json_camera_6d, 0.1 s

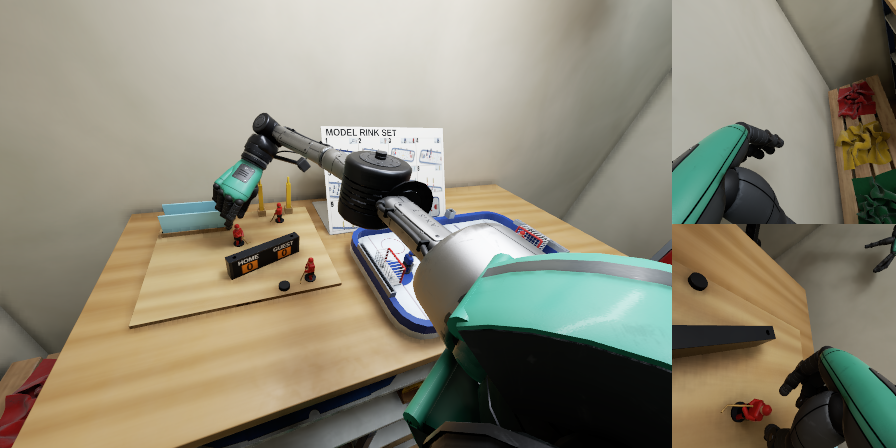R -239 -11 603, -41 71 57, -23 52 -82, 20, tips 14 22 124, 15 72 126, 6 43 74, -10 40 66, -21 39 59. L -522 265 -115, -10 82 56, 71 46 -54, 96, tips 15 12 123, 21 -106 124, 4 -106 125, -13 -107 122, -28 -104 102. Base. Head -46 29. Camera 439, 10 -82 -56
{"right": {"position": [-0.239, -0.011, 0.603], "rotation": [0.882, 0.468, 0.055, -0.227, 0.523, -0.822], "gripper": 0.020, "thumb": [0.014, 0.022, 0.124], "index": [0.015, 0.072, 0.126], "middle": [0.006, 0.043, 0.074], "ring": [-0.010, 0.040, 0.066], "little": [-0.021, 0.039, 0.059]}, "left": {"position": [-0.522, 0.265, -0.115], "rotation": [0.698, -0.344, 0.628, 0.709, 0.455, -0.539], "gripper": 0.096, "thumb": [0.015, 0.012, 0.123], "index": [0.021, -0.106, 0.124], "middle": [0.004, -0.106, 0.125], "ring": [-0.013, -0.107, 0.122], "little": [-0.028, -0.104, 0.102]}, "base": [0.000, 0.000, 0.000], "head": [-0.799, 0.501]}

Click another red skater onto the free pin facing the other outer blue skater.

{"right": {"position": [-0.239, -0.007, 0.606], "rotation": [0.883, 0.466, 0.058, -0.223, 0.525, -0.822], "gripper": 0.020, "thumb": [0.015, 0.022, 0.124], "index": [0.015, 0.071, 0.126], "middle": [0.006, 0.044, 0.073], "ring": [-0.010, 0.040, 0.065], "little": [-0.021, 0.039, 0.059]}, "left": {"position": [-0.522, 0.266, -0.115], "rotation": [0.698, -0.345, 0.628, 0.709, 0.455, -0.539], "gripper": 0.096, "thumb": [0.015, 0.012, 0.123], "index": [0.021, -0.106, 0.124], "middle": [0.004, -0.106, 0.125], "ring": [-0.013, -0.107, 0.122], "little": [-0.028, -0.104, 0.102]}, "base": [0.000, 0.000, 0.000], "head": [-0.796, 0.500]}
